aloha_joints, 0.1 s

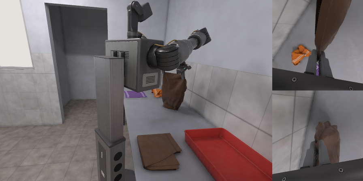R joints 111 -1 -115 80 -64 -2 80, 651 -22 401, 45 1 -89, -89 -3 -45, 7. L joints 116 23 -121 98 -60 -4 75, 644 204 414, 44 1 -90, -90 -3 -44, 7. Torso joints 919. Base. Camera -460 -658 638, 62 73 -30, 77 -64 4
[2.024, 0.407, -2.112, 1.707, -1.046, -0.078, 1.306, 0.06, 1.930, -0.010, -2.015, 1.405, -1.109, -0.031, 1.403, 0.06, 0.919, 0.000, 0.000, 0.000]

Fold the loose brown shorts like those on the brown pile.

[1.992, 0.440, -2.109, 1.842, -1.055, -0.156, 1.393, 0.04, 1.896, 0.014, -1.998, 1.552, -1.127, -0.114, 1.515, 0.04, 0.919, 0.000, 0.000, 0.000]
